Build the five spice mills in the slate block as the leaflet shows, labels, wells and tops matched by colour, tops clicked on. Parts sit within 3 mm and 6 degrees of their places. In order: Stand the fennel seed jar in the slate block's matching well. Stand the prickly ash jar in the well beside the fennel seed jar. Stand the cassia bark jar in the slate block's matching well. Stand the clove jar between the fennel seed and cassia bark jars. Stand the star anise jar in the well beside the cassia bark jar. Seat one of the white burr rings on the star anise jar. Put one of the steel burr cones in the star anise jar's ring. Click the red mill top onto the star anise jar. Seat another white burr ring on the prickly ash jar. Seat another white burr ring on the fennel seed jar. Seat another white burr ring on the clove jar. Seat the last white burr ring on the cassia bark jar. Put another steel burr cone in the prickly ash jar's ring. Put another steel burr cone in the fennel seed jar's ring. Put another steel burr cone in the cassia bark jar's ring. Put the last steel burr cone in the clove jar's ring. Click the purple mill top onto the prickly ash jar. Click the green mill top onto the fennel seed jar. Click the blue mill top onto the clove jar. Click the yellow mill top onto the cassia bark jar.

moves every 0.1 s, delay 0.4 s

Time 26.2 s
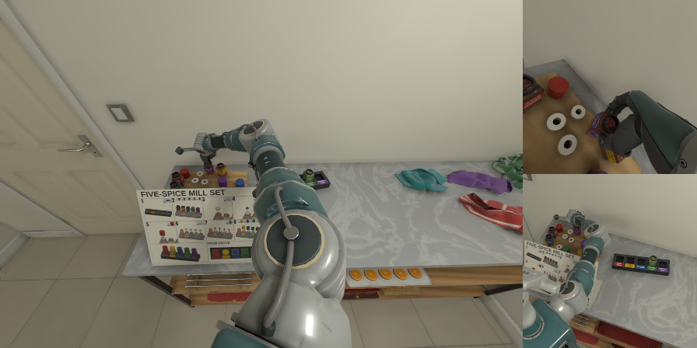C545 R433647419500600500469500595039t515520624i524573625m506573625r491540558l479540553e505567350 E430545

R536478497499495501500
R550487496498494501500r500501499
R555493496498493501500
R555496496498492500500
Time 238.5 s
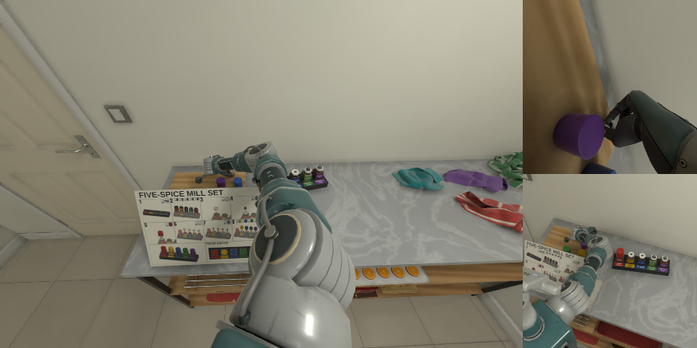C545 R459669419547586520459502591000t515536624i516557626m507544566r490540559l479540553e507584346 E430545

R506493501493501516500m500501500r499502499l500501500
R506495501492501517500t501508498i501492497r500501500
R505497501492500518500m500500501
R505498500492500518500t501508498i501493498
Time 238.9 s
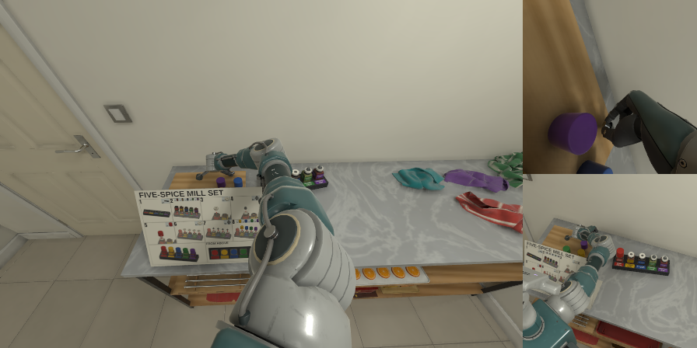C545 R460666419535593514459502591001t515535624i516557626m507545563r490542557l478541552e513581348 E430545

R506498500492501518500t501509498i501492498
R506498501492501518500t501510497i501490497
R506499501492500518500t501508498i501491497
R506500500492500518500t502509497i502490496m500500499
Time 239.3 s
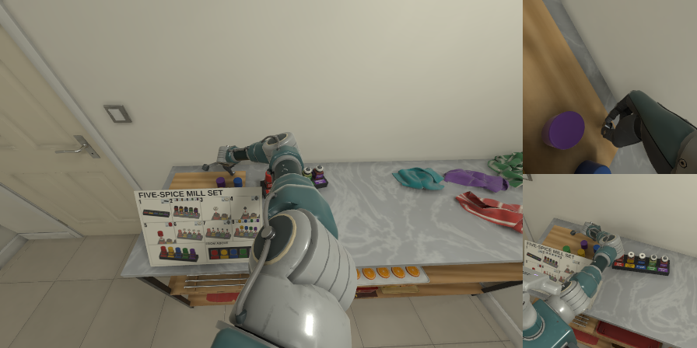C545 R461666420513599504459502591001t515535624i516557626m507545564r490542557l478542552e521577349 E430545

R505500499493501517500t501508498i501491497
R504500499494501515500t501507498i501493498m500500501
R504501499495501513500
R502502498497500508500r500500501
